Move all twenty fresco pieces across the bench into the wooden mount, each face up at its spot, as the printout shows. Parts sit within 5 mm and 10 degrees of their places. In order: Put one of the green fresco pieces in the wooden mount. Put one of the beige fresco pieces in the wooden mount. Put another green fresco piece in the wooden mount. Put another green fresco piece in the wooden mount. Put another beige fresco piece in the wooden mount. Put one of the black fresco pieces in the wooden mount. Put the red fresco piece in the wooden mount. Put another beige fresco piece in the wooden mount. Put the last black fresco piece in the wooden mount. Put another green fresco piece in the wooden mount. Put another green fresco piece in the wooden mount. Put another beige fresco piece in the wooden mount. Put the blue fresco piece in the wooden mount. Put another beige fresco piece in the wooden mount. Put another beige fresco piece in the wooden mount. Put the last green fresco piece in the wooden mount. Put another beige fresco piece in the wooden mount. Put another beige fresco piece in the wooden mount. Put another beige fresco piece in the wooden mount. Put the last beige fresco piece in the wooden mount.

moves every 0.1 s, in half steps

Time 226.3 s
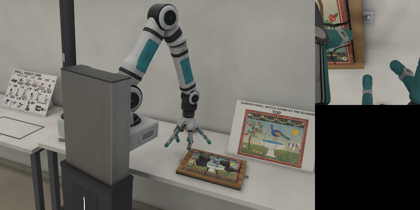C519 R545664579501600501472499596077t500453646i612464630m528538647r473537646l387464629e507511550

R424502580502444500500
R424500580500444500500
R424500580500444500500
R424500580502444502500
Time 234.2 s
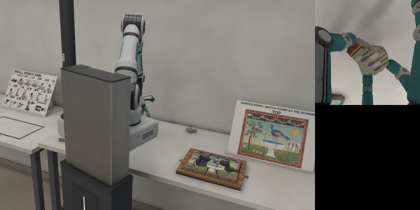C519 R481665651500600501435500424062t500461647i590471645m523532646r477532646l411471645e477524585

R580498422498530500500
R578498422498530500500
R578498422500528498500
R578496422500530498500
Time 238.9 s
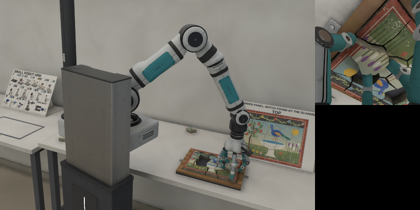C519 R599673540500600499416501554062t500461647i590471645m523532646r477532646l411471645e537528533

R498504500
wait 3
Rt500505499m498496499r502497499
Rt500501500m500499500r500499500
Rt500499500m500501500r500501500
Rm500501500r499501500
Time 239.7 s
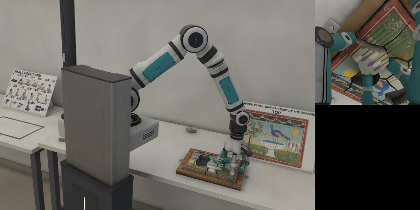C519 R599673540501600499416501554064t500459647i590471645m524532647r477532647l411471645e538529533

Rt500499500m500501500
Rm501501500r499501500
Rt500496500i509497495m502503500r498503500l491497495
Ri513496492l487496492
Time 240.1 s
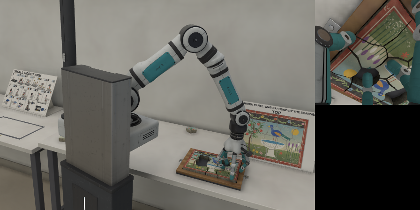C519 R599673540501600499416501554068t500458647i591470644m524534647r476534647l410470645e538529533

Ri515495491l484495490
Ri513496491m501501500l487496491
Ri510497492l491497493
Rl492498494
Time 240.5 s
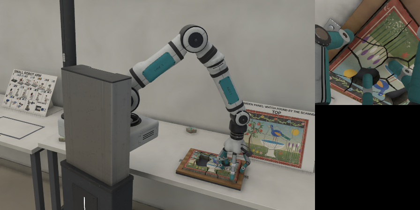C519 R599673540501600499416501554072t500455647i608465634m526536647r474536647l393465634e538529533

hold
Ri504499496
Rl499500499
R498488500t500504500m498497500r502497500
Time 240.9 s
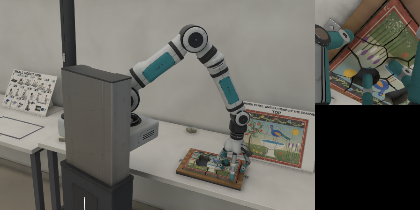C519 R599673540500600499416501554072t500455647i608465633m526536647r474536647l388464630e538529533

R496468500t500506500i504498496m497495500r503496500
R481458509t500506500r503496500
R458462525t500503499m499498499
R435472543t500507498i502500499m497495499r503495499l501500500
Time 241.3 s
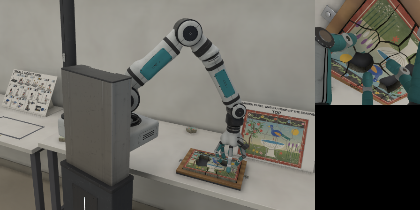C519 R593666544501600499416501554061t500462646i610464632m523531646r477531646l389464631e532523534

R420480554t500501500i504499496m499499500r501499500l497499497
R412488559500502500500i503499497
R408496559t500497501l496499496
R408498559502502500500r499501500l497499497
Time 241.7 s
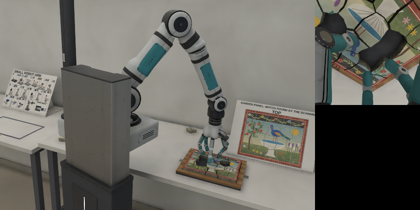C519 R574664556501600499417502555059t500462647i612463629m522530647r478530646l389464631e521516540

R410500559502504502500l497499497
R410500559
R410500559500504502500
R410500559
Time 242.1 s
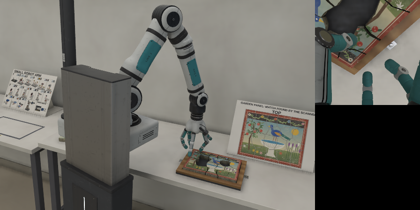C519 R554664569501600499418501558060t500462647i613463629m522530647r477531646l388464630e512512546

R410502561502504500500l498499498
R410502559
R410500559502502502500l499499499
R412500559502504502500
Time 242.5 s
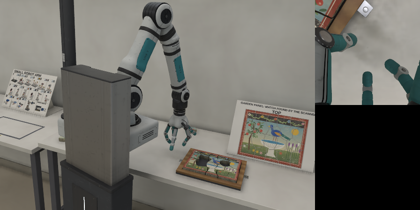C519 R534664583501600499420502560060t500462647i613463629m522530647r477531646l387463629e503510552

R412500559
R410500561502502502500
R410500561502504502500
R412500559
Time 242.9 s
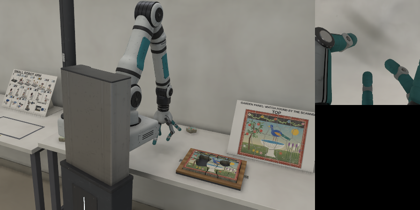C519 R514665596501600499421502562060t500462647i613463629m522530647r477531646l387463629e494510558

R412500559500502502500
R412500561500504502500
R412502561502504502500
R410502561502504504500
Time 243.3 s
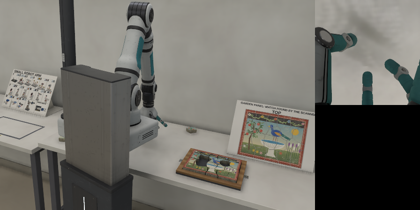C519 R495665609502600499423502564060t500462647i613463629m522530647r477531646l387463629e484511565

R410500561
R412500561502502502500
R412500561502504502500
R412500561
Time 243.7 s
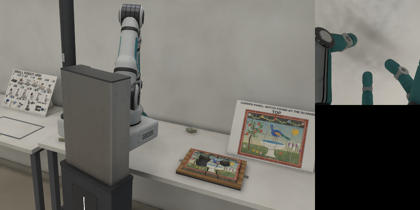C519 R475666622501600500425501566060t500462647i613463629m522530647r477531646l387463629e475513572

R412500561500504502500
R410500561
R410500561502504502500
R412500559
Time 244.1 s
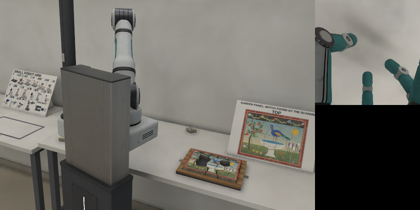C519 R456666635501600500427501568060t500462647i613463629m522530647r477531646l387463629e466518578

R412500559500502502500
R412500559500504502500
R412500559
R412500559502502502500
